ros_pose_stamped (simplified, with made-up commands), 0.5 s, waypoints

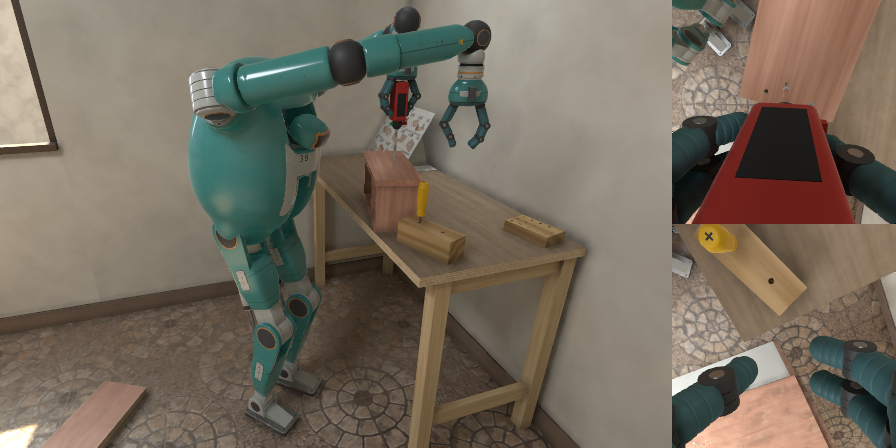R 564 38 1095, 2 1 -100, 93 37 2, 30, tips 0 -24 146, 12 23 147, -12 23 147. L 351 167 1135, -3 -2 -100, 75 66 -3, 35, tips 0 25 144, 12 -27 146, -12 -26 146. Base. Camera 729 -1020 1325, -40 82 -41, 90 44 1
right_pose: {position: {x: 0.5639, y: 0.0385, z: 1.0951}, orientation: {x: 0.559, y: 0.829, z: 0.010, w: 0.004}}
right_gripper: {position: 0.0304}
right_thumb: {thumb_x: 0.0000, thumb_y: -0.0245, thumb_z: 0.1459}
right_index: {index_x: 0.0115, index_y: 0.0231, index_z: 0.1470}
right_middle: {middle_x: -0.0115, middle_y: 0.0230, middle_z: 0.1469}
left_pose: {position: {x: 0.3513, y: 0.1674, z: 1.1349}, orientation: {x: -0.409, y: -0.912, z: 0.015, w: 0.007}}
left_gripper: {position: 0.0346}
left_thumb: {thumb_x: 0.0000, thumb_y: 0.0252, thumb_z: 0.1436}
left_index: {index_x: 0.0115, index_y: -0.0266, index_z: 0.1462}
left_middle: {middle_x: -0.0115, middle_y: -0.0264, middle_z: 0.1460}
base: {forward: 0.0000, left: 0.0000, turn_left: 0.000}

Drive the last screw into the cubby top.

right_pose: {position: {x: 0.5637, y: 0.0386, z: 1.0954}, orientation: {x: 0.560, y: 0.829, z: 0.010, w: 0.004}}
right_gripper: {position: 0.0307}
right_thumb: {thumb_x: 0.0000, thumb_y: -0.0251, thumb_z: 0.1454}
right_index: {index_x: 0.0115, index_y: 0.0238, index_z: 0.1463}
right_middle: {middle_x: -0.0115, middle_y: 0.0238, middle_z: 0.1462}
left_pose: {position: {x: 0.3431, y: 0.1353, z: 1.1345}, orientation: {x: -0.460, y: -0.888, z: 0.017, w: 0.006}}
left_gripper: {position: 0.0203}
left_thumb: {thumb_x: 0.0000, thumb_y: -0.0190, thumb_z: 0.1171}
left_index: {index_x: 0.0115, index_y: 0.0122, index_z: 0.1288}
left_middle: {middle_x: -0.0115, middle_y: 0.0123, middle_z: 0.1287}
base: {forward: 0.0004, left: -0.0001, turn_left: -0.001}
